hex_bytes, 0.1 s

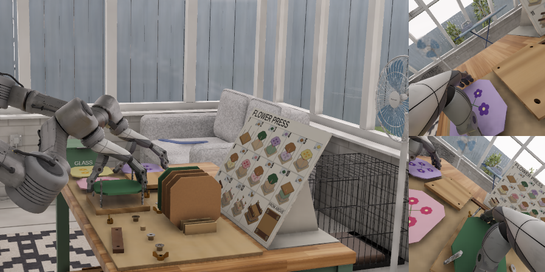R -226 472 1685, 1 100 1, 94 -1 34, 104, tips 7 -22 126, 25 121 129, 7 119 131, -11 121 127. L -190 509 2023, 5 100 -7, -94 2 -35, 104, tips 6 31 123, 25 -132 122, 7 -132 122, -11 -133 118. Base. Camera 526, 1 19 98, 100 -3 0

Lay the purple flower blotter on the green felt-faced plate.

7FE801847800800800000800800800800800800800800800800800800800800800800800800000800800800800800800800800800800800800800800800
